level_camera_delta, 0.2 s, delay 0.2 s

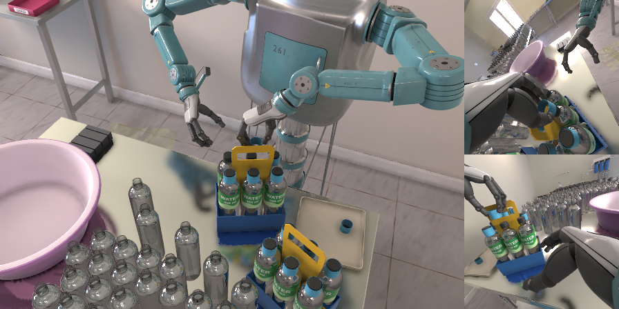R -36 837 933, 74 57 -34, -42 0 -91, 77, tips 15 1 124, 22 93 125, 4 92 125. L 79 731 787, 0 100 1, 100 0 7, 28, tips 15 -25 124, 21 -67 125, 4 -67 126. Base. Camera 1003, 2 71 71, 100 -2 0

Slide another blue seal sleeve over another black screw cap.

R500500500500500500501t500499499i500500500m500500500 L492511498500500501485t500494499i500502499m500503499 B500500500
